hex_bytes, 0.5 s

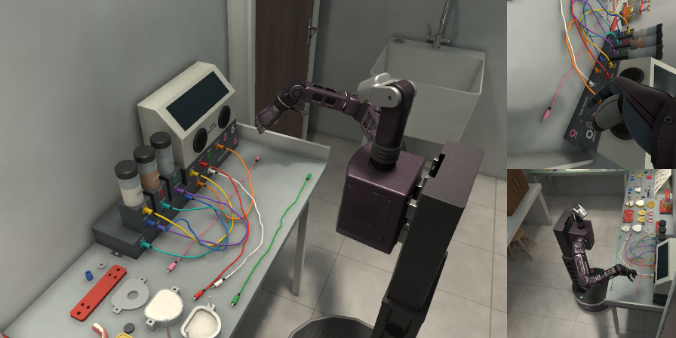R 43 836 1292, -24 84 48, -71 18 -68, 10, tips 13 24 105, 13 56 106, 6 36 62, -9 34 55, -18 33 50. Base. Camera 1012, 0 62 79, 100 0 0

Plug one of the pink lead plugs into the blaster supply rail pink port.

99B919B11C06AD2C67E0A800800800800800800800800800800800800800800800800800800
